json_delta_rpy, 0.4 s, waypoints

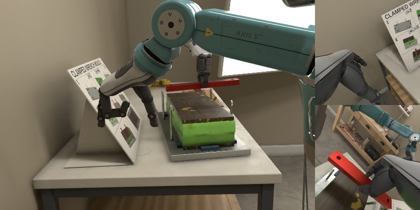R 488 107 996, 0 0 -100, -31 95 0, 12, tips 15 28 124, 16 66 125, 6 45 63. L 610 447 977, 6 -33 -94, -99 -14 -1, 62, tips 15 5 124, 15 -99 125, 6 -43 74. Base. Camera 426 947 1136, 23 -94 -24, -97 -22 -5

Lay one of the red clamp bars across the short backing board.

{"right": {"position": {"x": 2.8, "y": 2.8, "z": -27.5}, "rotation": {"roll": 0.3, "pitch": -1.2, "yaw": -0.7}, "grip": 0.00, "thumb": {"thumb_x": 3.9, "thumb_y": 32.5, "thumb_z": -13.7}, "index": {"index_x": 5.1, "index_y": -32.1, "index_z": -14.1}, "middle": {"middle_x": 0.0, "middle_y": 0.1, "middle_z": 0.0}}, "left": {"position": {"x": -0.1, "y": 0.0, "z": 0.0}, "thumb": {"thumb_x": 0.1, "thumb_y": -0.1, "thumb_z": 0.3}, "index": {"index_x": 0.0, "index_y": 0.3, "index_z": -0.1}, "middle": {"middle_x": 0.0, "middle_y": 0.0, "middle_z": 0.1}}}
